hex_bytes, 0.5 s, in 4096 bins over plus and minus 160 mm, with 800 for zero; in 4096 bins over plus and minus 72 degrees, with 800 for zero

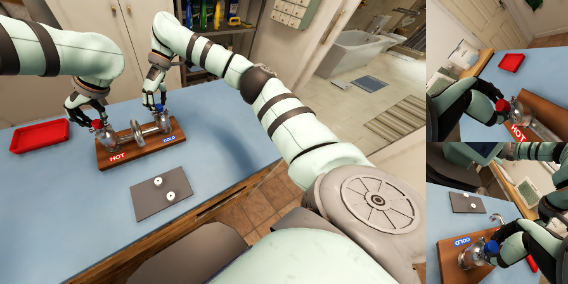R -155 318 383, 0 100 0, -51 0 -86, 24, tips 13 21 104, 20 58 106, 6 58 106. L -312 317 295, 0 100 0, 97 0 24, 24, tips 12 -20 104, 21 -57 106, 5 -57 106. Base. Camera 465, 7 79 60, 100 -8 0

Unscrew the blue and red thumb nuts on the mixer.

8068008017FC804BB48C97FF7C280080284B7F480084A7F88027FF8098037FEBAE8B77FF8388007F47B47F78007AE7F8800800800
